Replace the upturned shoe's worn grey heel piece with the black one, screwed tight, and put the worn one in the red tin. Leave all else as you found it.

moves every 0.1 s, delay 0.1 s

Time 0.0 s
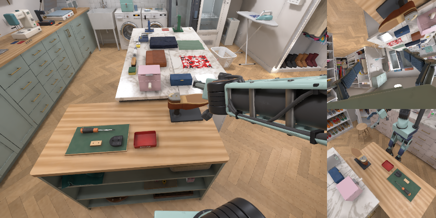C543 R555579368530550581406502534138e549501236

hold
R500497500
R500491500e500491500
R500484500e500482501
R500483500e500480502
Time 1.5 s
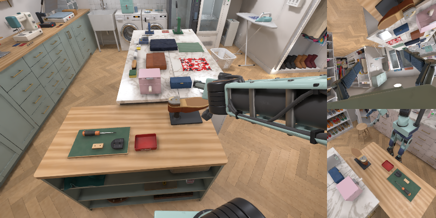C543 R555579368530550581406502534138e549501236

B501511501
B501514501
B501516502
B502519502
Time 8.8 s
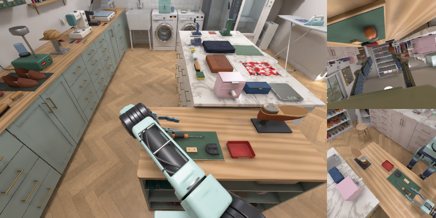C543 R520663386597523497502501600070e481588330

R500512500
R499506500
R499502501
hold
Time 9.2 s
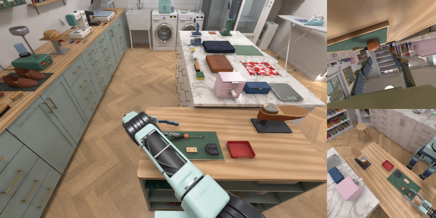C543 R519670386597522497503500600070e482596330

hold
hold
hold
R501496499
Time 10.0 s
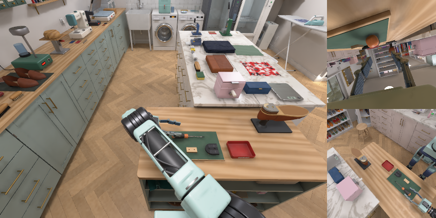C543 R523667385597523499501500600070e481590330

R506510497
R501511500
R501506500
R500502500
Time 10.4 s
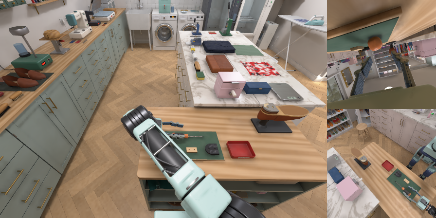C543 R526670383597523500500500600070e481588330

hold
hold
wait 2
R499511500
R498522500
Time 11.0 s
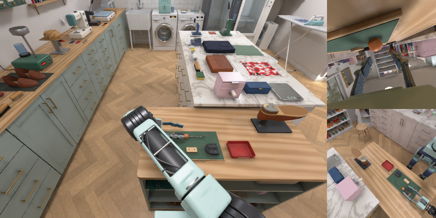C543 R526670383597523499500500600070e481589330

R498524500
R499520500
R500513500
R501508500
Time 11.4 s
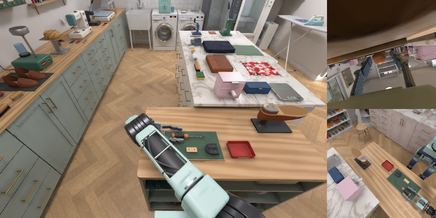C543 R526679383597522499501500600070e482599330

R500503500
R500501500
R500500500500500500460
R500500500500500500460
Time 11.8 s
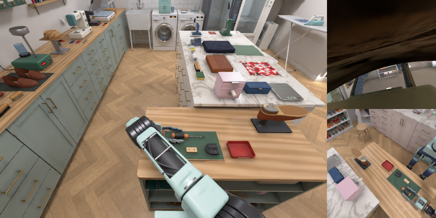C543 R526682383597523499501500600070e483601330

R500500500500500500460
R500500500500500500460
R500500500500500500460
R500500500500500500468
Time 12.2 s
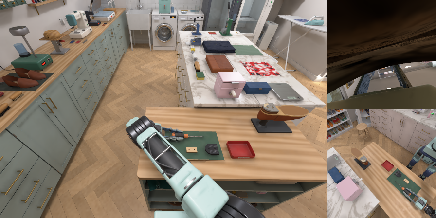C543 R526682383597523499501500600032e483601330

hold
hold
R500486500
R500473500
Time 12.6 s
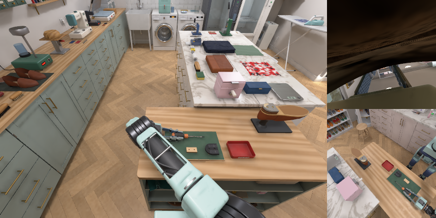C543 R526681383597523499501500600032e483601330

R500469500
R500474500
R500485500
hold
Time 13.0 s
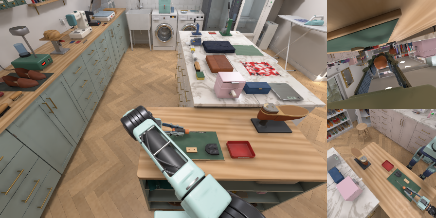C543 R526669383597523500500500600032e481588330

R500499500
hold
hold
B500498500
B500496500
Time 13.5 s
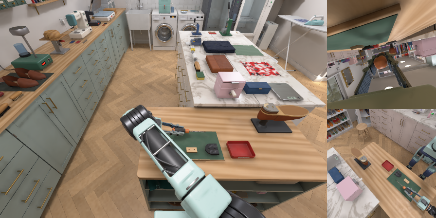C543 R526669383597523499501500600032e481587330

B500493500
B500490500
B499486500
B499483500
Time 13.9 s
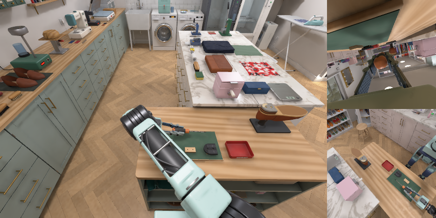C543 R526669383597523499501500600032e481587330

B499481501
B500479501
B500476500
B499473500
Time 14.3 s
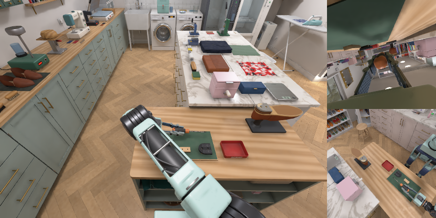C543 R526669383597523499501500600032e481587330

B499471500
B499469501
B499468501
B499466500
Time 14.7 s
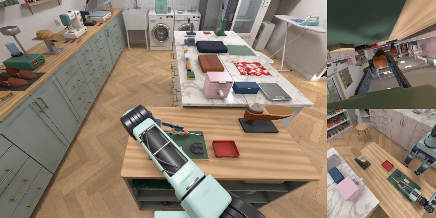C543 R526669383597523499501500600024e481587330

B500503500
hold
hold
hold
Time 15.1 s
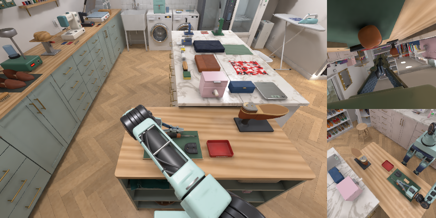C543 R526669384597523499501500600000e481587330

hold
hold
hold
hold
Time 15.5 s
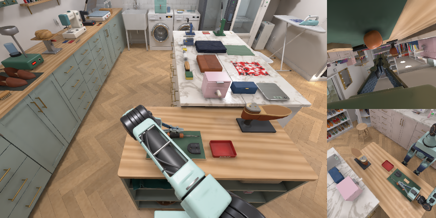C543 R526669383597522499501500600000e481587330

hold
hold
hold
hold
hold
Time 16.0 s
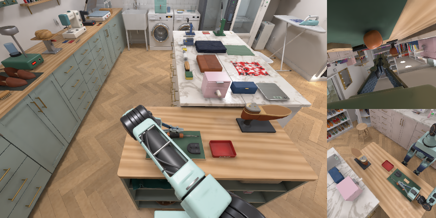C543 R526669383597523499501500600000e481587330

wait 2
R497501500500500500515
R494501500500500500540
R491501499
R489502499500500500540
R488503499500500500540
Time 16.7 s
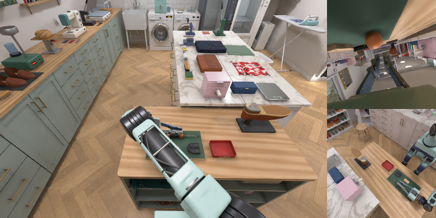C543 R523669383597523499501500600021e480589329

R489502499500500500535
R491501500
R494501500
R497501500
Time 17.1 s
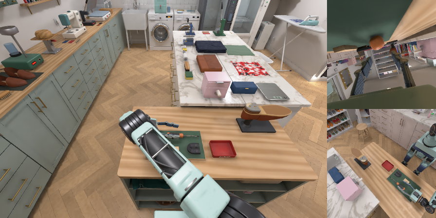C543 R519670383597523499501500600070e479591328

hold
hold
R500500500
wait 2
R500504501
R500508502
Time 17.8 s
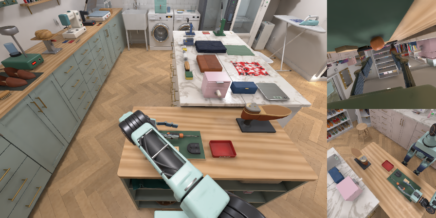C543 R518670383597523499501500600070e479592328

R501513503
R501517503
R501520502
R501519501
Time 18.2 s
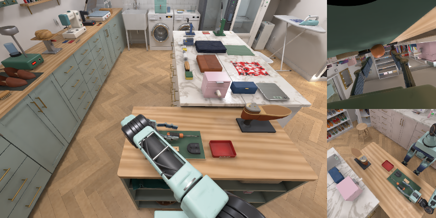C543 R518675384597523499501500600070e480599328

R500513500
R500508500
hold
R499503500500500499460
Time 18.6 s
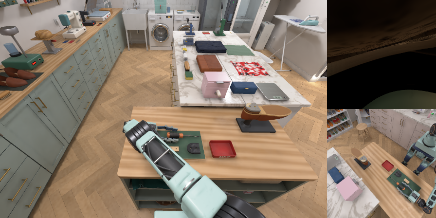C543 R518681384597523499501500600070e482605329

R499502500500500498460
R499502500500500498460
R499501499500500498460
R499501499501501497460
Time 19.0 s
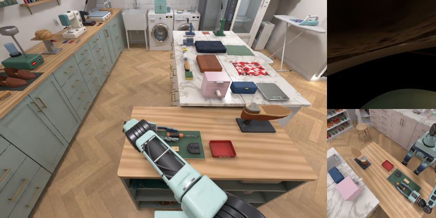C543 R518681385597525500500501600050e482604329

R499501499501501497464
hold
hold
hold
